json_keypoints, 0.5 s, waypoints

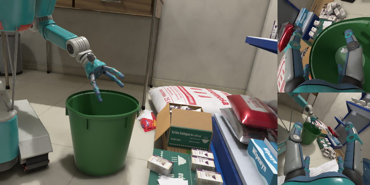R 446 -111 495, -21 97 -9, 96 19 -19, 126, tips 0 -73 123, 72 0 123, 0 72 123, -72 0 123. L 289 421 317, 72 31 -62, 40 -92 1, 126, tips 0 73 123, 73 0 123, 0 -73 123, -73 0 123. Camera 970 23 567, -75 59 -31, 59 80 10
{"right": {"points": [471.1, -227.5, 506.2, 375.5, -124.6, 509.1, 516.3, -96.8, 481.4], "thumb": [0.0, -72.5, 123.2], "index": [72.4, 0.0, 123.3], "middle": [0.0, 72.4, 123.3], "ring": [-72.4, 0.0, 123.3]}, "left": {"points": [201.6, 384.0, 391.0, 317.8, 354.2, 317.8, 259.3, 488.1, 316.3], "thumb": [0.0, 72.6, 123.2], "index": [72.6, 0.0, 123.0], "middle": [0.0, -73.0, 122.6], "ring": [-72.7, 0.0, 122.9]}}

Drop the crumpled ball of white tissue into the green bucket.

{"right": {"points": [471.2, -227.5, 506.5, 375.7, -124.6, 509.3, 516.4, -96.8, 481.7]}, "left": {"points": [244.1, 425.9, 453.7, 360.3, 396.1, 380.5, 301.9, 530.0, 379.2], "thumb": [0.0, 72.3, 123.2], "index": [72.6, 0.0, 123.1], "middle": [0.0, -73.0, 122.7], "ring": [-73.0, 0.0, 122.6]}}
